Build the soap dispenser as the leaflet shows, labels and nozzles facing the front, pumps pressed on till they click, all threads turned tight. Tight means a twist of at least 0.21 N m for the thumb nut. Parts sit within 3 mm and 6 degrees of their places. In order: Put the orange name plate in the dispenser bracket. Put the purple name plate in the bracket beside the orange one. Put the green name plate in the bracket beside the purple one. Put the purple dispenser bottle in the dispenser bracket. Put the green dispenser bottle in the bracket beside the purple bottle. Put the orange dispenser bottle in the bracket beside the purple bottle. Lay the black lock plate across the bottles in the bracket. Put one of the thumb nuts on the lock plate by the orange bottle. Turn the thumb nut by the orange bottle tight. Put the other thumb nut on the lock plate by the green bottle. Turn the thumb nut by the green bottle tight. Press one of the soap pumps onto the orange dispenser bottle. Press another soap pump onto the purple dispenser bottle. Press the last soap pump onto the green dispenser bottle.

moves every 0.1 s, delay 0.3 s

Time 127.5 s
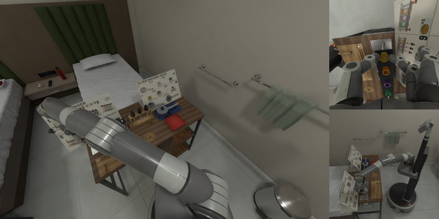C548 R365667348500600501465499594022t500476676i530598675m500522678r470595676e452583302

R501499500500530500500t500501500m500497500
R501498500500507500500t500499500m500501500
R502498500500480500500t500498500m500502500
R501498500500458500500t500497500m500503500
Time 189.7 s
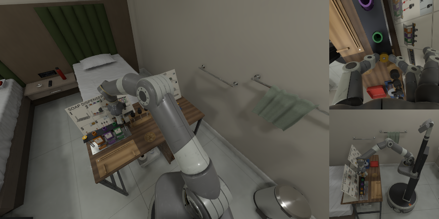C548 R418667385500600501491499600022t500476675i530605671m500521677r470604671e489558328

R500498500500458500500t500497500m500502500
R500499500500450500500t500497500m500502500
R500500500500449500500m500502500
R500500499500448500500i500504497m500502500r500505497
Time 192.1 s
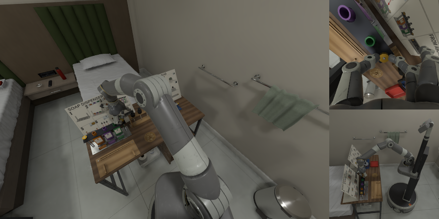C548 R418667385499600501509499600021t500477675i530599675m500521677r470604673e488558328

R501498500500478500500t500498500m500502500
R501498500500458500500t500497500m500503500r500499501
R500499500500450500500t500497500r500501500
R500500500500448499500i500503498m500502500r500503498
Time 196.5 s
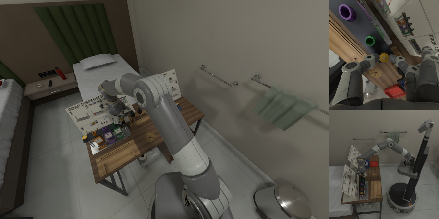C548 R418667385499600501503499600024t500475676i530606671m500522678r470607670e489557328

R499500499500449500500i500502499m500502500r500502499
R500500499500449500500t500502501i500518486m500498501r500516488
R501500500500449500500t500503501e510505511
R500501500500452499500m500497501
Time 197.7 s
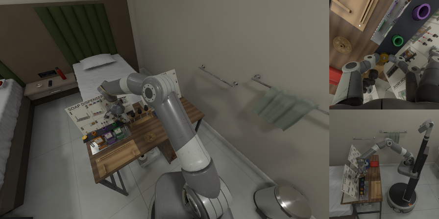C548 R418668385500600501412499548021t500477675i530617663m500521677r470618663e494560334

R501499501500551501500t500511497i500492505m500482494e495498494
R501500501500547501500t500508498i500495503m500487496r500499501
R502499500500530500500t500503499i500501500m500496499r500503498
R501498500500507500500t500500499i500505497m500501500r500504498
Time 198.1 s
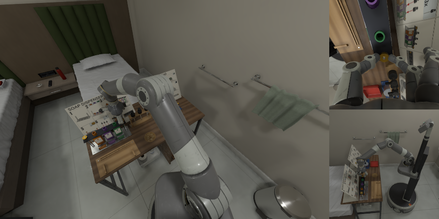C548 R418667385500600501473499596021t500477675i530607669m500521677r470608670e490558330

R501498500500480500500t500499499m500502499
R501498500500458500500t500497499m500503499
R500499500500449499500m500503500
R499500500500448499500t500498500m500503500
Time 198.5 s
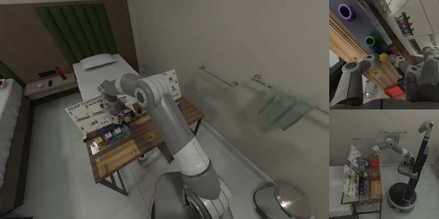C548 R418667385499600501503499600024t500475676i530608670m500522678r470607671e489557328

R499500499500449500500i500501499r500503498
R500500499500449500500t500502501i500515488m500497501r500516487
R501500500500449500500t500503501m500497501
R500501500500452500500m500496501
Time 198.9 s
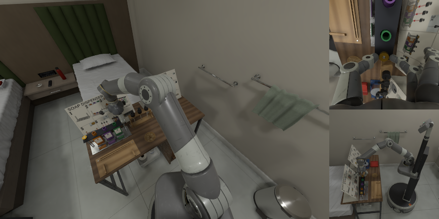C548 R418667385500600501433499574030t500473675i530610668m500526677r470609670e492559331

R500502499500470500500t500502499i500504497m500495498r500506495
R500502499500493499500t500509497i500498502m500484494r500500499
R500501500500520500500t500515494i500494505m500476490r500495504
R500500500500542500500t500512496i500492506m500480492r500492506
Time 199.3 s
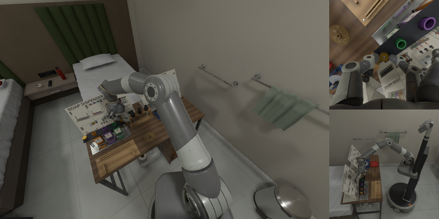C548 R418667385499600500400499508025t500475676i530624657m500523678r470622659e496560335

R501500500500551500500t500514496i500492506m500480493r500492506e494497494
R501500500500552500500t500513496i500492506m500481493r500492506
R501500501500552501500t500512496i500492505r500492505
R501500501500551501500t500510497i500492505m500482494r500492505
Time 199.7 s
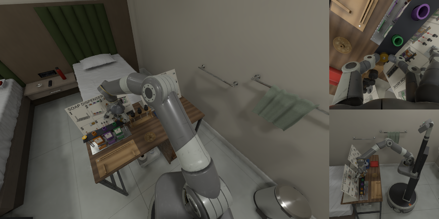C548 R418667385500600501412499548021t500476675i530618662m500521677r470617663e494560334

R501500501500551500500t500509497i500492505m500484495r500492505
R501500501500548500500i500493504m500485495r500492505
R501500500500529500500t500508497i500493504m500487495r500492505
R501500500500510500500t500507498i500493504m500489496r500493503
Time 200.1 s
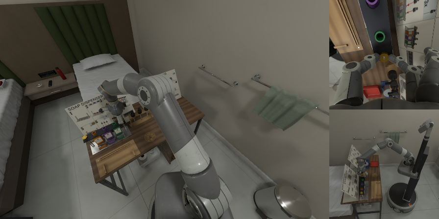C548 R418667385500600501482499598021t500476675i530607669m500521677r470606670e490558329

Rr500496502
Ri500494503m500490497r500497501
Rt500505499i500497502m500492498r500498501
R501499500t500502499i500501500m500497499r500499500
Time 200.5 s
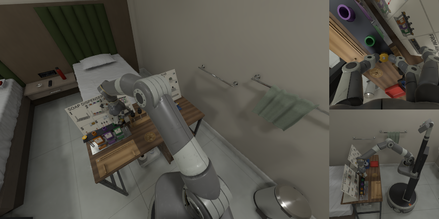C548 R418667385500600501509499600022t500476675i530600673m500521677r470598675e488558328

R501498500500497500500t500499500i500503498m500501500r500501500
R501498500500479500500t500498500m500502500
R501498500500460500500t500497500m500503500
R500499500500452500500t500496500m500503500
R499500500500450500500
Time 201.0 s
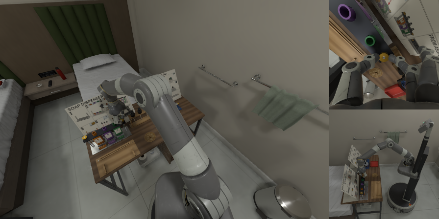C548 R418667385500600501507499600024t500475676i530598675m500522678r470596676e489558328

R499500499500450500500t500498500i500506497m500502500r500506496
R500500499500450500500t500504500i500525484m500496500r500527481
R500500500500450499500m500496500
R500501500501454499500t500505500e508505510
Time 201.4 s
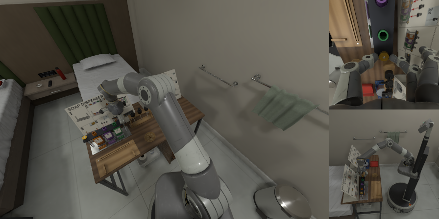C548 R418667385499600501442499582031t500471676i530599673m500525678r470598676e492558331

R500502500500471500500t500501499i500505496m500496498r500506495
R501501500500493500500t500507497i500498502m500488495r500497503
R500500500500520500500t500512495i500493506m500480492r500494505
R500500500500541500500t500513495i500491507m500478491r500492506
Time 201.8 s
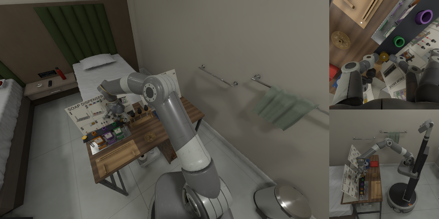C548 R418667385500600501402499520026t500474676i530623659m500523678r470622659e495560335

R501499500500549500500t500514495i500491507m500476490r500492506
R501499500500550501500t500514495i500492506r500492506
R501499500500551501500t500515495i500492505m500475490r500492505
R501499500499550500500i500492505r500492505
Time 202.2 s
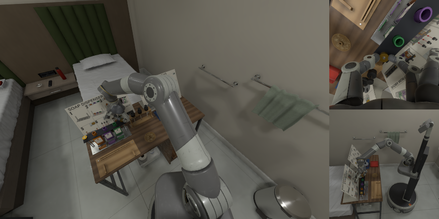C548 R418668385500600501409499542021t500476674i530618663m500521677r470618662e494560334

R501499500499550500500i500493504m500476491r500492505
R501499500500547500500t500511496i500495503m500482493r500495503
R501498500501529500500t500504499i500501500m500494498r500501499
R501498500500506500500t500499500i500504498m500501500r500505497
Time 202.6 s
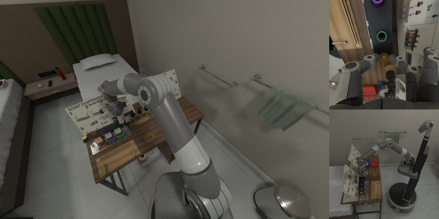C548 R418668385500600500464500593021t500476675i530608670m500521677r470608669e491559330

R501497500500480500500t500498500m500502500r500505497
R501497500500460500500t500497500m500503500
R500499500500451500500i500501499
R499500500500450500500
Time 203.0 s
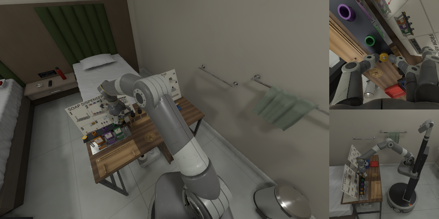C548 R418667385500600500503500600024t500475675i530608670m500522677r470608669e489558328

R499500499500450500500i500501499r500501499e510505511
R500500499501450500500t500503501i500516487m500497501r500516489
R501501500501450500500t500502500i500515488m500497499r500515489
R500501500500454499500t500508498i500508494m500487496r500506496
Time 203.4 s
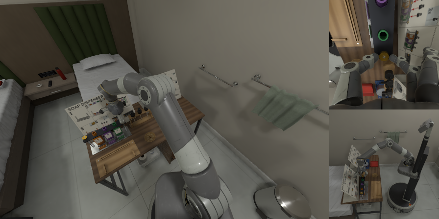C548 R418667385499600500443499582029t500473675i530608670m500525677r470609668e492559331

R499502499500471499500t500515495i500494504m500477491r500496503
R500502499500493500500t500517493i500492506m500474489r500493506
R501501500500520500500t500517494i500492506m500475490r500494505
R501501500499541500500i500492505m500476490r500495504
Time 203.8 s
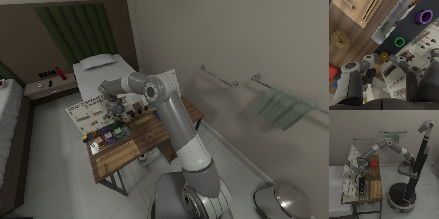C548 R418667385499600501402499521025t500475675i530622659m500523677r470621660e495560335

R501501500499549500500t500515495i500492505m500476491r500495503
R501501500500551500500i500492505m500477491r500497502
R501501500500551501500t500514495i500492504r500498501
R501501500500550501500i500493504m500478492r500495503
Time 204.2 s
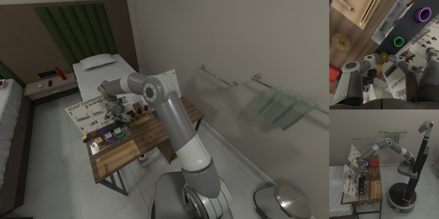C548 R418667385500600501409499542021t500477675i530612666m500521677r470612668e494560334

R501501500500550500500t500513495i500493504m500479492r500496502e494498494
R501501500500547500500t500510497i500497502m500484495
R501500500500530500500t500503499i500501499m500494498r500502499
R501499500500507500500t500499500i500504498m500501500r500504498
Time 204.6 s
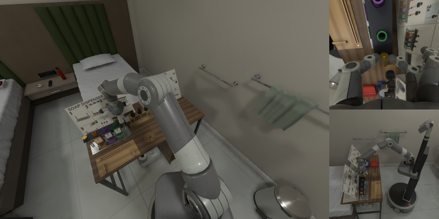C548 R418667385499600501464499593021t500477675i530602672m500521677r470607670e491558330

R501499500500480500500t500498500m500502500
R501499500500459500500t500497500m500503500
R500499500500451500500
R499500500500450500500
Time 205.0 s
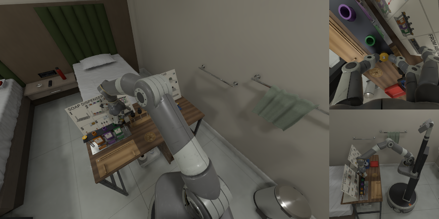C548 R418667385500600501507499600023t500476675i530601673m500522677r470607670e489558328

R499500500500450500500
R500499500500450500500t500502501i500522485m500497501r500516487
R500500500501450500500t500501500i500521486m500497500r500515488
R500501499501454499500t500508498i500511492m500487496r500508493
